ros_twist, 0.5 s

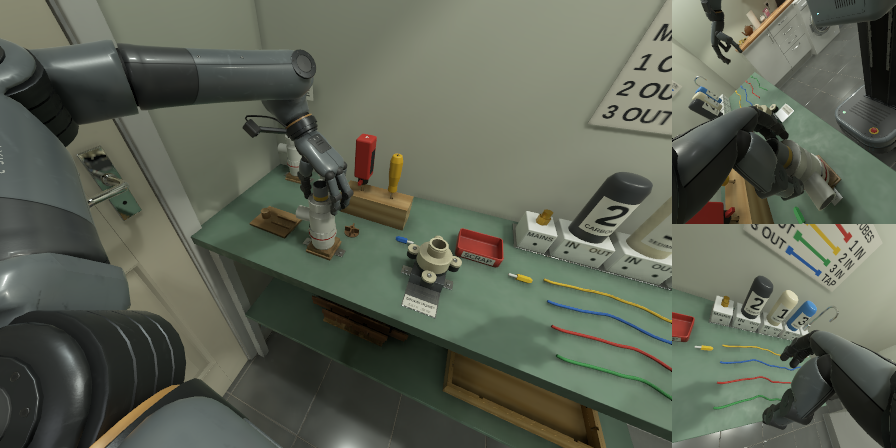R 480 -267 233, 0 0 -100, 87 -49 0, 74, tips 17 1 123, 28 92 125, 6 92 124, -13 40 67. L 505 288 152, -1 2 -100, 12 99 2, 62, tips 17 -7 124, 27 -86 125, 6 -86 125, -13 -40 66. Base. Camera 124 41 483, 65 37 -66, 49 -87 0

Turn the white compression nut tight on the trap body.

right_twist: {linear: {x: 0.000, y: 0.000, z: 0.000}, angular: {x: 0.00, y: 0.00, z: 0.00}}
right_gripper: {position: 0.074}
right_thumb: {thumb_x: 0.000, thumb_y: 0.000, thumb_z: 0.000}
right_index: {index_x: 0.000, index_y: 0.000, index_z: 0.000}
right_middle: {middle_x: 0.000, middle_y: 0.000, middle_z: 0.000}
right_ring: {ring_x: 0.000, ring_y: 0.000, ring_z: 0.000}
left_twist: {linear: {x: 0.001, y: 0.001, z: -0.001}, angular: {x: 0.01, y: 0.00, z: 1.85}}
left_gripper: {position: 0.062}
left_thumb: {thumb_x: 0.000, thumb_y: 0.000, thumb_z: 0.000}
left_index: {index_x: 0.000, index_y: 0.000, index_z: 0.000}
left_middle: {middle_x: 0.000, middle_y: 0.000, middle_z: 0.000}
left_ring: {ring_x: 0.000, ring_y: 0.000, ring_z: 0.000}
cmd_vel: {linear: {x: 0.000, y: 0.000}, angular: {z: 0.000}}
